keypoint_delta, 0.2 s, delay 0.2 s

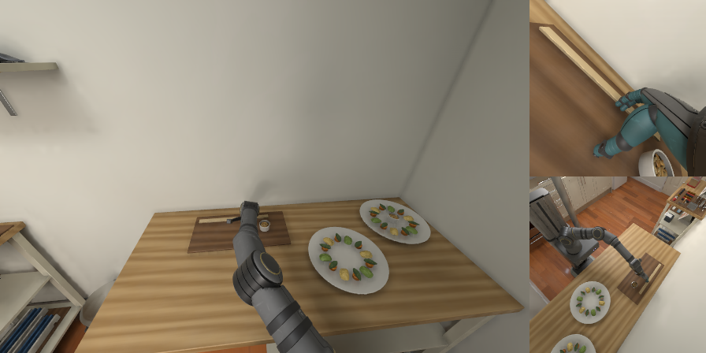R -97 667 642, -8 100 -1, -12 0 99, 73, tips 13 -3 104, 20 82 105, 6 83 105. Base. Camera 688, 0 52 85, 100 0 0

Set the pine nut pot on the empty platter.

R499499516501501495500501504t500500500i500501500m500505499 B500500500
